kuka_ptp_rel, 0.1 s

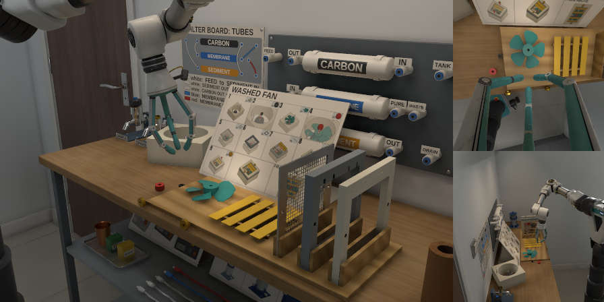R joints -25 105 9 129 -103 75 10, 326 -395 160, 6 -23 -97, -79 -61 9, 25, tips 0 -19 199, 16 10 200, -16 10 200. Torso joints 479. Base. Camera -600 -951 513, 86 39 -32, 41 -91 -1

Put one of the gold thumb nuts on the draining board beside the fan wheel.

PTP_REL {A1 4.38, A2 1.89, A3 -6.95, A4 1.20, A5 -1.55, A6 -3.32, A7 -7.15}
GRIP(25.7)
